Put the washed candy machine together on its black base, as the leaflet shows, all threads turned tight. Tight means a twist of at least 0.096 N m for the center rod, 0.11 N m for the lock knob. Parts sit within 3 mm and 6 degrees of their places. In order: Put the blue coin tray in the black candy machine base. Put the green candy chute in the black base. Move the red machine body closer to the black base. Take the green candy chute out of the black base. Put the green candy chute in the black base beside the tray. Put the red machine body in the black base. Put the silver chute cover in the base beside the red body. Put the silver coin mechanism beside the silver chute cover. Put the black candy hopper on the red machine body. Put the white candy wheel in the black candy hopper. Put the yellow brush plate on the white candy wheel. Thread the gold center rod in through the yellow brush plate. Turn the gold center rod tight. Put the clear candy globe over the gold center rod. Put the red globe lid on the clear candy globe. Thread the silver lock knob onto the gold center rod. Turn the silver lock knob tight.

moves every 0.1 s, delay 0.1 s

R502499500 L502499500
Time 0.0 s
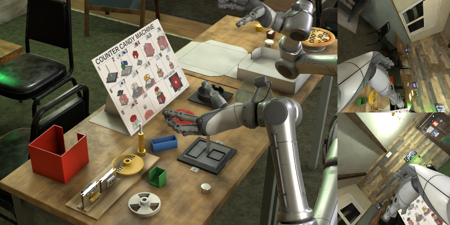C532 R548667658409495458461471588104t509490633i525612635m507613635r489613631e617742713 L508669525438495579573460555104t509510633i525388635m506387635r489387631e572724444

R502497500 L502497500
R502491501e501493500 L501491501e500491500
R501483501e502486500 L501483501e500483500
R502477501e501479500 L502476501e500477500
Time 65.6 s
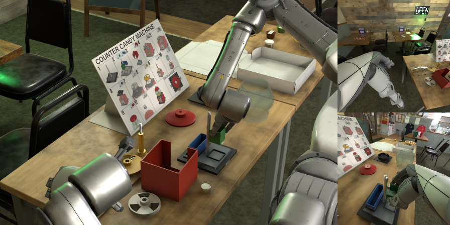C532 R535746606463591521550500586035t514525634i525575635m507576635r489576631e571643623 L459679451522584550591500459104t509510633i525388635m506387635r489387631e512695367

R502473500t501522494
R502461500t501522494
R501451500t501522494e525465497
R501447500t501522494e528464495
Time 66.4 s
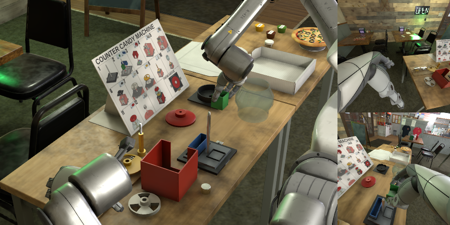C532 R536713607464591523556501583035t514525634i525575635m507576635r489576631e589622621 L459679451522584550591500459104t509510633i525388635m506387635r489387631e512695367

R510491517500523500500t501522494
R511497519500526500500t501522494
R512500520499528500500t501522494
R513502521499529500500t501522494
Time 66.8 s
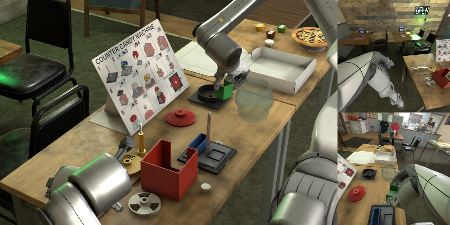C532 R540709615474591533581502558035t514525634i525575635m507576635r489576631e592622622 L459679451522584550591500459104t509510633i525388635m506387635r489387631e512695367

R513503522500530500500t501522494
R513506522500530501500t501522494
R512511522500530501500t501522494e499513507
R513517522500530500500t500522494
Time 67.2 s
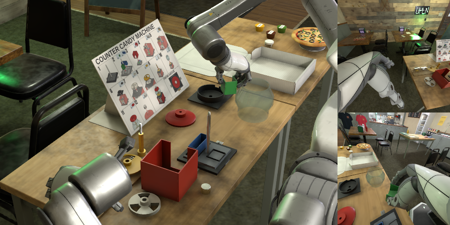C532 R546711625491591540598503517035t514525634i525575635m507576635r489576631e593627626 L459679451522584550591500459104t509510633i525388635m506387635r489387631e512695367

R512523521500529501500t500522494
R512529521500527501500t500522494
R511536520500525501500t500522494
R510542518500522501500t500522494
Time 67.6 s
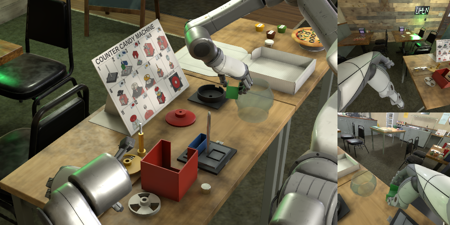C532 R551722634508591540597503474035t514525634i525575635m507576635r489576631e592635630 L459679451522584550591500459104t509510633i525388635m506387635r489387631e512695367

R508547514500518501500t500522494
R507550510500514501500t500522494e490531507
R505550507500509501500t500522494
R504546504500505501500t500522494
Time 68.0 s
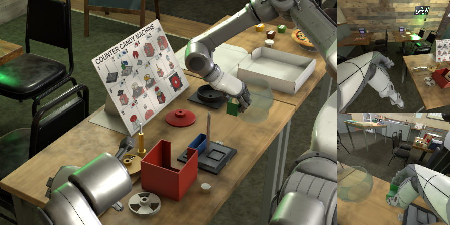C532 R554743639518591537587503450035t514525634i525575635m507576635r489576631e590649635 L459679451522584550591500459104t509510633i525388635m506387635r489387631e512695367

R503540502t500522494
R502532501t500522494
R501521500500500501500t500522494
R501512500t500522494
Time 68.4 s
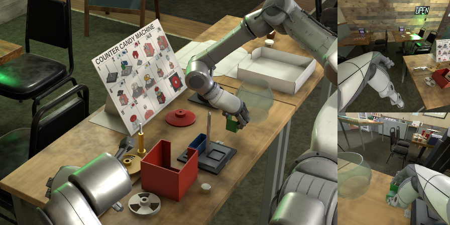C532 R555760640519591537585503448035t514525634i525575635m507576635r489576631e586660636 L459679451522584550591500459104t509510633i525388635m506387635r489387631e512695367

R501505500t500522494
Rt500522494m499493498
Rt500522494
Rt500522494
Rt500522494
R501501500t500522494
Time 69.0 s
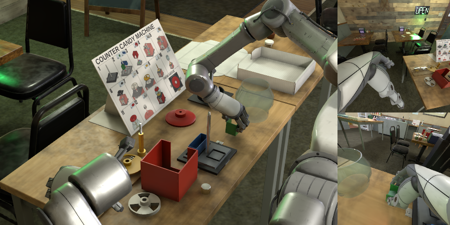C532 R555762640519591537585504447035t514525634i525575635m506576635r489576631e585663636 L459679451522584550591500459104t509510633i525388635m506387635r489387631e512695367

R501503500t500522494
R500505500t500522494
R500506499t500522494
R501507499t500522494
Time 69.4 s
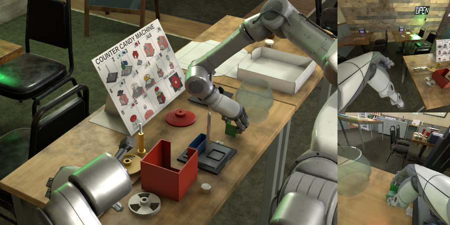C532 R554764640519591537585504448035t514525634i525575635m506576635r489576631e584664636 L459679451522584550591500459104t509510633i525388635m506387635r489387631e512695367

R501507500t499522494
R501505501t499522494
R501503500t499522494
Rt499522494
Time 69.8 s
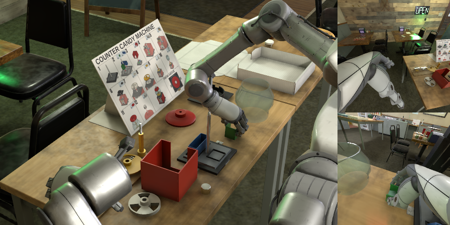C532 R554766640519591537585504447035t514525634i525575635m506576635r489576631e583666635 L459679451522584550591500459104t509510633i525388635m506387635r489387631e512695367

R502501500t499522494
Rt499522494
Rt499522494
Rt499517496i499491498m500495499r500498500
Rt500506499i500497499m500498499r500499500
R502500500t500499500i500501500m500501500r500501500
hold
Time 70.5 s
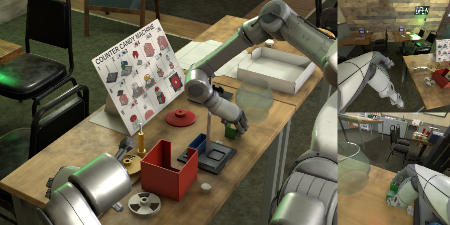C532 R554766640519591537585504448037t514523634i525576635m506576635r489576631e583666635 L459679451522584550591500459104t509510633i525388635m506387635r489387631e512695367

R501499501i500501500m500501500r500502500
R501498501t500500499i500501500m500501500
Rt500498500i500503500m500503500r500503500
R502498500t499494500i500508500m500507500r500507500
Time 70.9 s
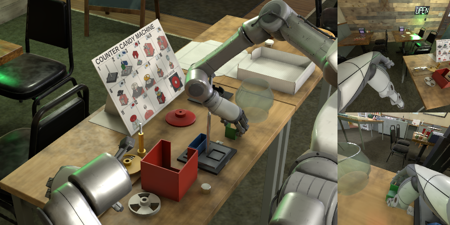C532 R554766640519591537585504448039t514522634i525577635m506578635r489578631e584666635 L459679451522584550591500459104t509510633i525388635m506387635r489387631e512695367

R502497500t498491500i500510500m500510500r500510500
R501492500t499492500i500510500m500510500r500510500
R501486500m500506500
R500478501500498501500
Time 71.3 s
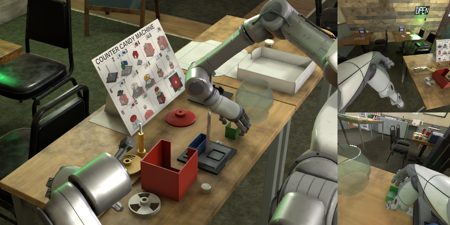C532 R554764640519591537585504448059t512513634i525588635m506588635r488589631e584664636 L459679451522584550591500459104t509510633i525388635m506387635r489387631e512695367

R498473503500495500500e503482498
R495474508499488500500e497480495
R491480513499481500500e494484494
R487489518499474500500
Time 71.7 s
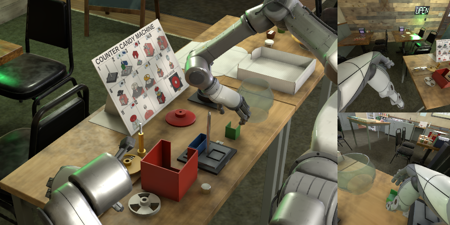C532 R552753643513592538591504459061t512512634i525590635m506590635r488590631e586657635 L459679451522584550591500459104t509510633i525388635m506387635r489387631e512695367

R485496521499467500500
R484498521499464500500
R485498520499464499500
R487498519499464499500
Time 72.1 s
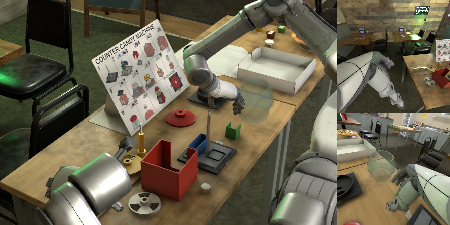C532 R544752651495593537600503506061t512512634i525590635m506590635r488590631e585652633 L459679451522584550591500459104t509510633i525388635m506387635r489387631e512695367

R489499517499464499500e514496505
R491499514499465500500e519497507
R493499512499465500500
R495499508499465499500
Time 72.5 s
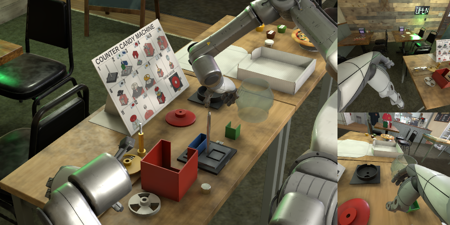C532 R538751657478594528583503556061t512512634i525590635m506590635r489590631e590649635 L459679451522584550591500459104t509510633i525388635m506387635r489387631e512695367

R497498505500465499500
R500499502500465499500e531495507
R503499499500465499500e536500508
R506499496500465499500
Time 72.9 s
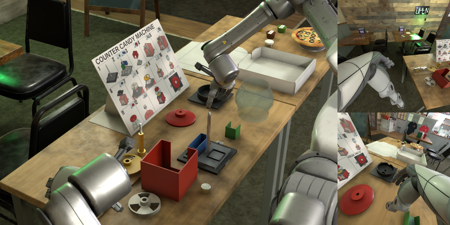C532 R536751659470595513544502590061t512512634i525590635m506590635r488590631e601646637 L459679451522584550591500459104t509510633i525388635m506387635r489387631e512695367

R508499493500465499500
R510499489500465499500e542501504
R512499486500464499500e546504503
R514499484500464499500e546505501
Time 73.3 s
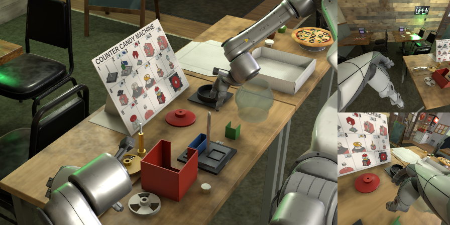C532 R539751654470595497493501600061t512512634i525590635m506590635r488590631e618645640 L459679451522584550591500459104t509510633i525388635m506387635r489387631e512695367

R516499481500464499500e545506499
R518499479501464499500e543506497
R519499478501464499500e539506495
R518500477500466500500e532506495
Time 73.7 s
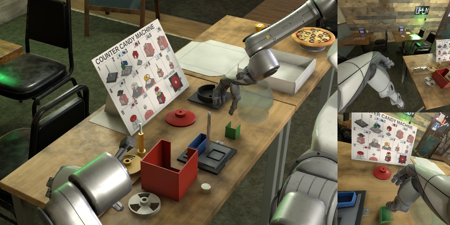C532 R546750646478596485443500582061t512512634i525590635m506590635r489590631e637647639 L459679451522584550591500459104t509510633i525388635m506387635r489387631e512695367

R515500480500471500500e525505496
R511499486500480501500e516505497
R507499492499488501500e511504498
R504500495499494501500e505504500
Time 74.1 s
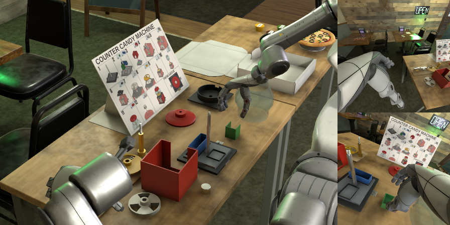C532 R552750638486597479417500556061t512512634i525590635m506590635r488590631e648649638 L459679451522584550591500459104t509510633i525388635m506387635r489387631e512695367

R502500498
hold
hold
hold
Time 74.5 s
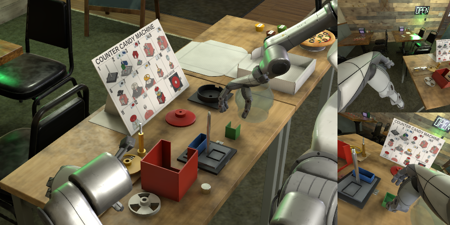C532 R552750638486597478415500553061t512512634i525590635m506590635r488590631e650650637 L459679451522584550591500459104t509510633i525388635m506387635r489387631e512695367

hold
hold
R501500499
hold
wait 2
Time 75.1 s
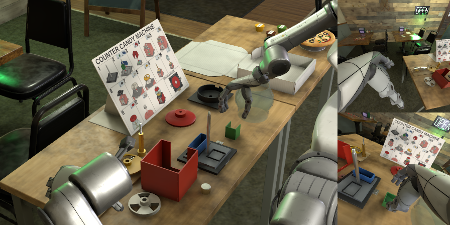C532 R553750638486597478415500553061t512512634i525590635m506590635r488590631e650650637 L459679451522584550591500459104t509510633i525388635m506387635r489387631e512695367

R501502499
R501507499500499500500
R501513500e494509504
R501519500500499499500
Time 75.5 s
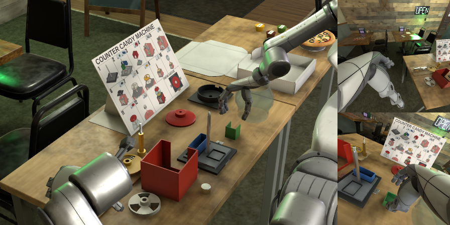C532 R553752637486597478415500553061t512512634i525590635m506590635r488590631e649650638 L459679451522584550591500459104t509510633i525388635m506387635r489387631e512695367

R501522500
R501522500
R501520500
R501516500
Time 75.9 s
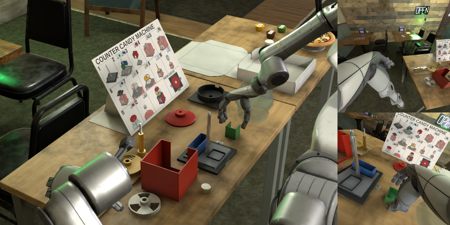C532 R553762637487597477415501552061t512512634i525590635m506590635r488590631e645655640 L459679451522584550591500459104t509510633i525388635m506387635r489387631e512695367

R501510500
R501505500
hold
R501500499
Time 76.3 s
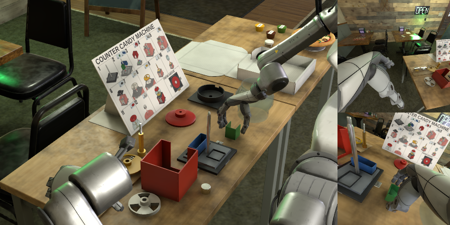C532 R553766638487597478415501552061t512512634i525590635m506590635r488590631e643658641 L459679451522584550591500459104t509510633i525388635m506387635r489387631e512695367

hold
hold
R501499500t501503500i500498500m500498500r500498500
Rt501507500i500494500m500495500r500495500
Rt502510500i500491500m500492500r500491500
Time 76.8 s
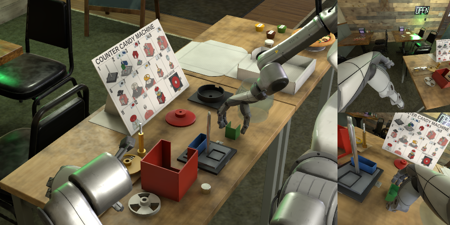C532 R553766637487597478415500552059t513514634i525589635m506589635r489589631e643658641 L459679451522584550591500459104t509510633i525388635m506387635r489387631e512695367

Rt502511500i500489500m500490500r500490500
Rt502510500i500489500m500489500r500489500
Rt500501500i500497500m500496500r500494500
Rt500504499i499498499m500500499r500496500
